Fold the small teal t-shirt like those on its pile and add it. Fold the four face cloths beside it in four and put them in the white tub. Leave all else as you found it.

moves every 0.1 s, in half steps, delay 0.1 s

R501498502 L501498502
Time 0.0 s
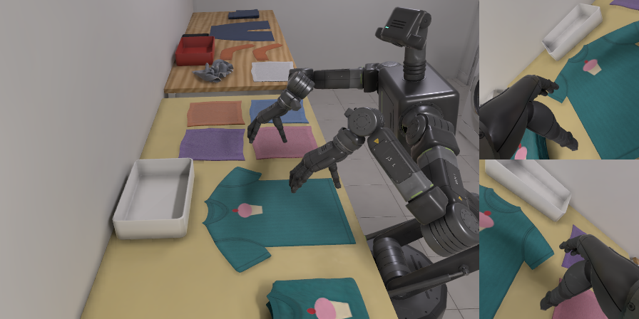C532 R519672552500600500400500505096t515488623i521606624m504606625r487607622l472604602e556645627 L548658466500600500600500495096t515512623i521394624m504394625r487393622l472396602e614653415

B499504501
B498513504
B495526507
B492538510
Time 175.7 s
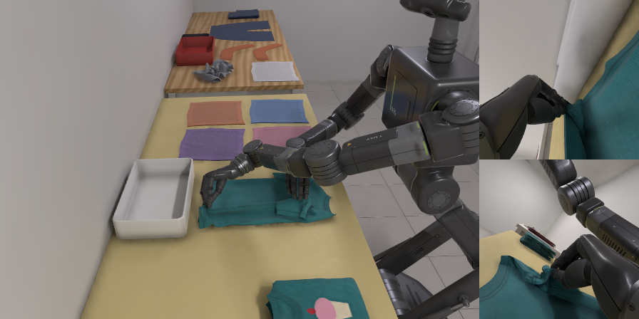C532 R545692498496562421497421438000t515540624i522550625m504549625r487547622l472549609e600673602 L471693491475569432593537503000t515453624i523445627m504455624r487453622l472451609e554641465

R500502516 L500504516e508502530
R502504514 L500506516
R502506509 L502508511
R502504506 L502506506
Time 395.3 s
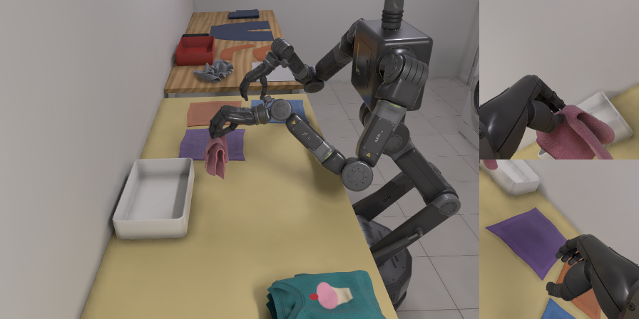C532 R508664629492600499403492478049t515514624i521579625m504579625r487580622l472582609e576667681 L476652530433574496574567503001t506466624i521452625m501448628r487450624l473452609e585676504

hold
hold
hold
hold
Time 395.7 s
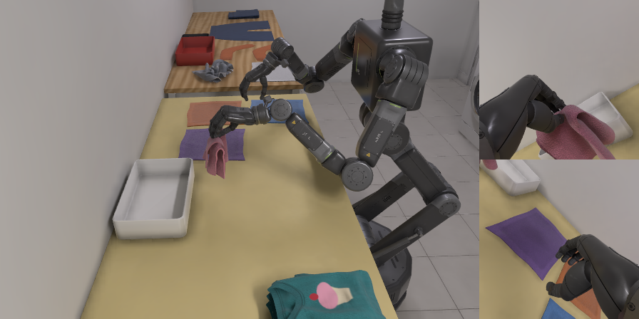C532 R509664629492600499403492478049t515514624i521579625m504579625r487580622l472582609e576667681 L476651530433574496574567503001t506466624i521452625m501448628r487450624l473452609e585676503

hold
hold
hold
hold
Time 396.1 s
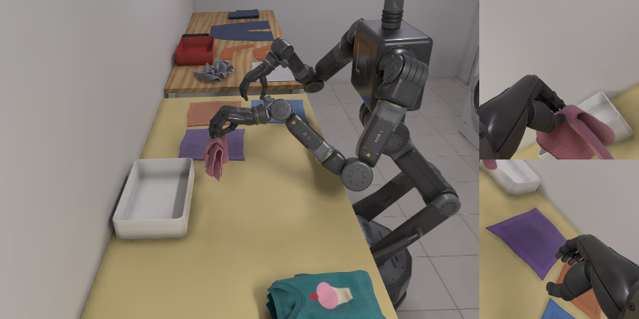C532 R509664629492600499403492478049t515514624i521579625m504579625r487580622l472582609e576667681 L476651530433574496574567503001t506466624i521452625m501448628r487450624l473452609e585676503

hold
hold
hold
hold
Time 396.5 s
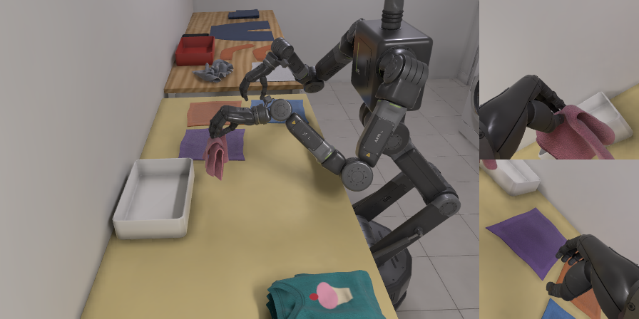C532 R509664629492600499403492478049t515514624i521579625m504579625r487580622l472582609e576667681 L476651530433574496574567503001t506466624i521452625m501448628r487450624l473452609e585676503

hold
hold
hold
L502498499
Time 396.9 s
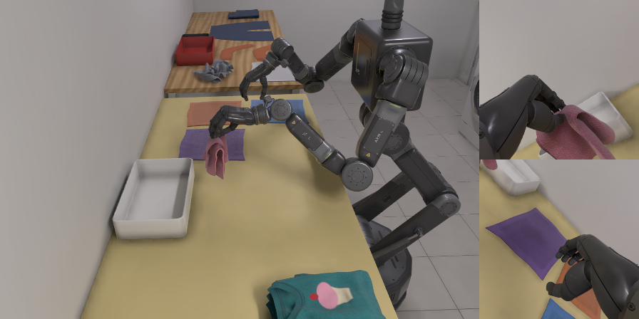C532 R509664629492600499403492478049t515514624i521579625m504579625r487580622l472582609e576667681 L476651530433574496574567503001t506466624i521452625m501448628r487450624l473452609e585676503

L503498495 B500500498
L505498490500498500500 B500500496
L507498486500496500500 B500500493
L507498481500496500500 B500500491
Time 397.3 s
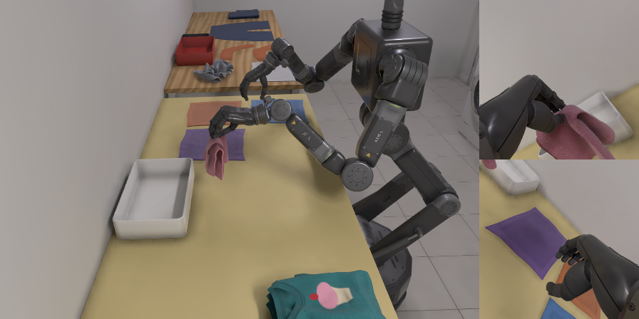C532 R509664629492600499403492478049t515514624i521579625m504579625r487580622l472582609e577667681 L476651530433574496574567503001t506466624i521452625m501448628r487450624l473452609e585676503

L510498475500494500500 B499500489
L512498471500494500500 B499500487
L514498467500494500500 B499500485
L514498461500492500500 B500500482
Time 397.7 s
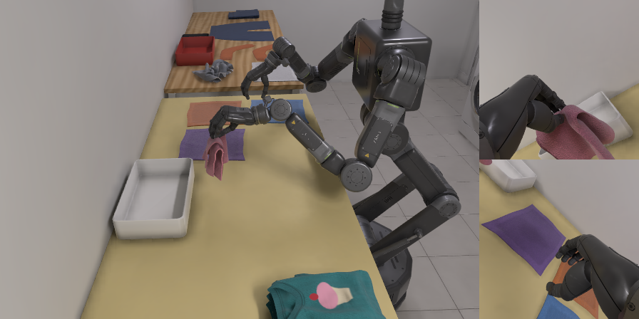C532 R510664633492600499402492481049t515514624i521579625m504579625r487580622l472582609e580667683 L476652530433574496574567503001t506466624i521452625m501448628r487450624l473452609e584676503

L515498459501490502500 B499500481
L516498457501490502500 B499500480
L519498455500490500500 B499500479
L521496453498490501500 B499500477
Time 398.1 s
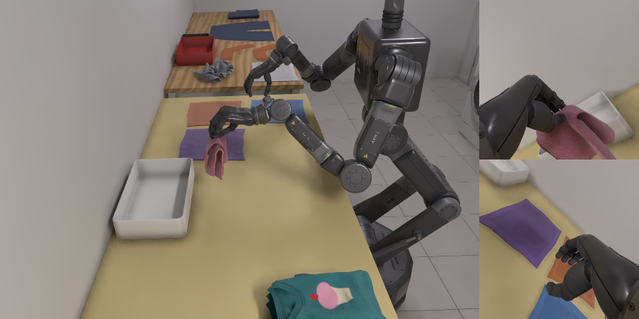C532 R513664639492600500401492487049t515514624i521579625m504579625r487580622l472582609e586667685 L476652530433574496574567504001t506466624i521452625m501448628r487450624l473452609e584677502

L520498449500490500500 B499500476
L520498449500490500500 B499500476
L520498449500490500500 B499500477
L520498449500490500500 B499500476
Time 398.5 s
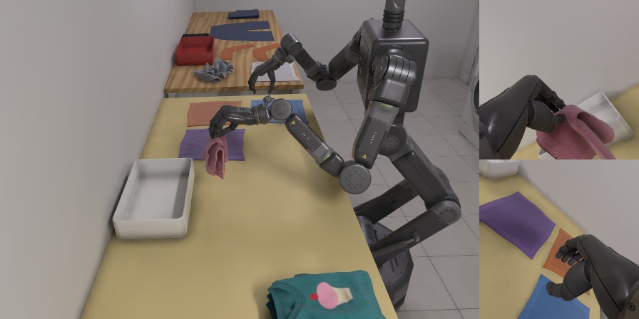C532 R517664646492600500401492493049t515514624i521579625m504579625r487580622l472582609e593667687 L476651530433574497574567503001t506466624i521452625m501448628r487450624l473452609e583677501

L520498449500490500500 B499500476
L519498452500490500500 B499500477
L518498453500490500500e525496476 B499500478
L519498455500490500500e525496476 B500500478
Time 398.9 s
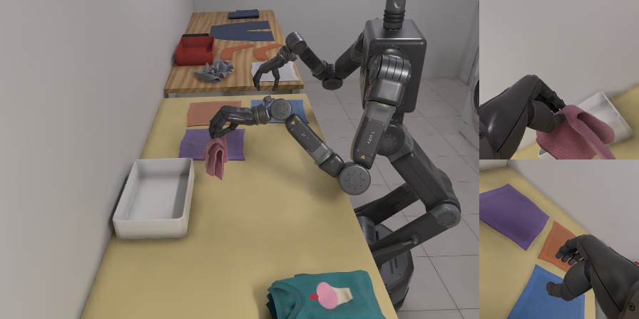C532 R523664654492600501400492501049t515514624i521579625m504579625r487580622l472582609e601667689 L476651530433574497574567503001t506466624i521452625m501448628r487450624l473452609e582677499

L516498457498490501500 B500500479
L514500461498492501500 B499500482
L511498464500492500500 B499500483
L514498467500492500500 B499500485
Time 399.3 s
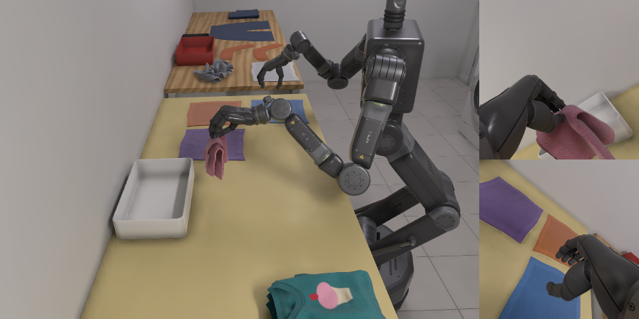C532 R527664659492600501401492506049t515514624i521579625m504579625r487580622l472582609e607667690 L476651530433574496574567503001t506466624i521452625m501448628r487450624l473452609e582676498

L512498471500494500500 B499500486
L509498477500496500500 B500500489
L506496482500496500500 B500500491
L504500489500496500500 B500500494
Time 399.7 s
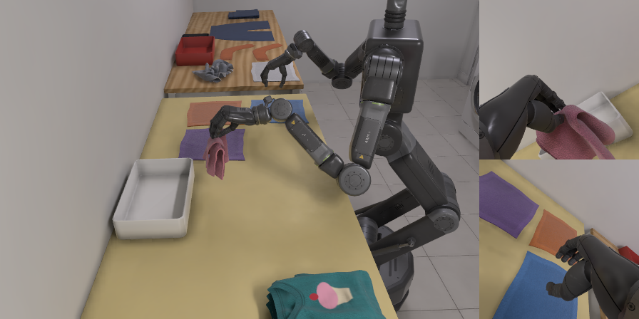C532 R531664664492600502401492511049t515514624i521579625m504579625r487580622l472582609e612666691 L476651530433574497574567503001t506466624i521452625m501448628r487450624l473452609e581676497

L502500493 B500500496
L503498497
hold
hold
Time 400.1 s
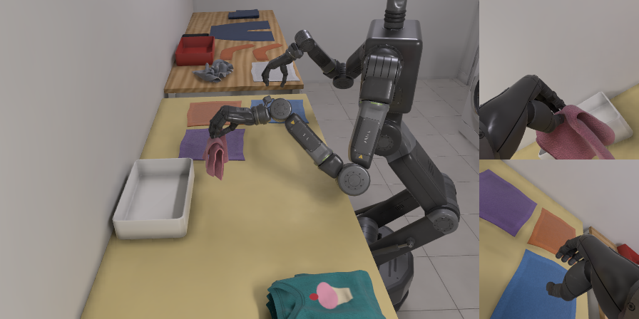C532 R532664665492600502401492512049t515514624i521579625m504579625r487580622l472582609e613666691 L476651530433574496574567503001t506466624i521452625m501448628r487450624l473452609e581676497

hold
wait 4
L500498500
hold
hold
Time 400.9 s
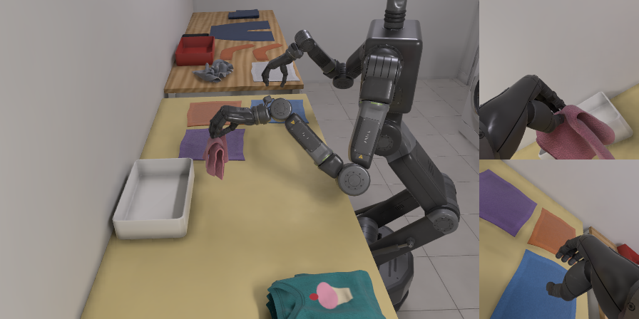C532 R532664665492600502401492512049t515514624i521579625m504579625r487580622l472582609e613666691 L476651530433574496574567503001t506466624i521452625m501448628r487450624l473452609e581676497

L496502501500500494500
L490508501501500489500
L483514501502500480500
L477518501502500477500
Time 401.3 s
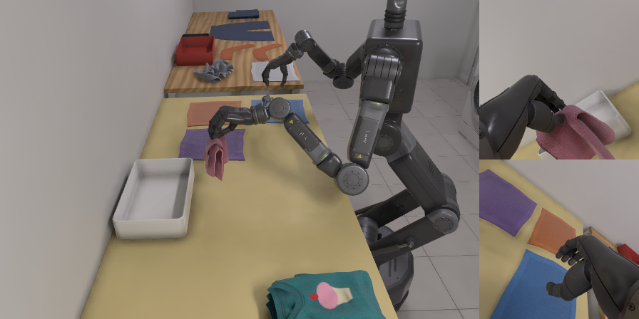C532 R532664665492600502401492512049t515514624i521579625m504579625r487580622l472582609e613666691 L475652530436577497577564503001t506466624i521452625m501448628r487450624l473452609e579675497

L472520501501500473500
L469522500501500473500
L466524500502500472500
L465526499502500475500
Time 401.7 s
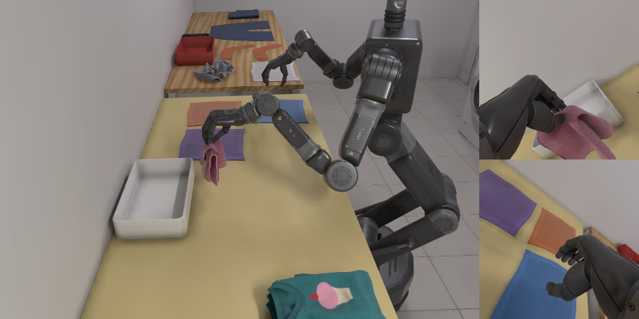C532 R532664665492600502401492512049t515514624i521579625m504579625r487580622l472582609e613666691 L471657530448585497585552504001t506467624i521452625m501449628r487450623l473452609e570672497

L459528498500498479500
L457532500501498483500t513458480
L452534499501500486500
L450532500501500486500
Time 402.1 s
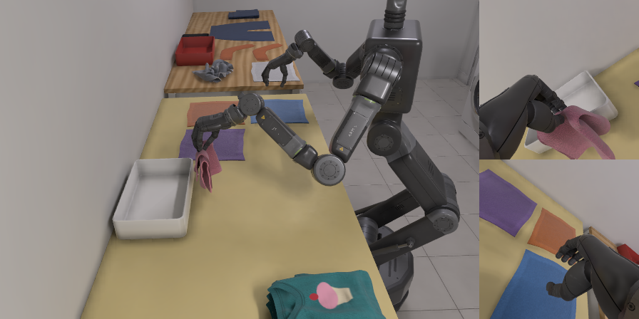C532 R532664665492600502401492512049t515514624i521579625m504579625r487580622l472582609e613666691 L462664530464593498593536505001t506467624i521453625m501449627r487450623l473452609e561668500

L448528497501500489500
L449526499501500492500
L451524498500500494500
L451520498499500496500
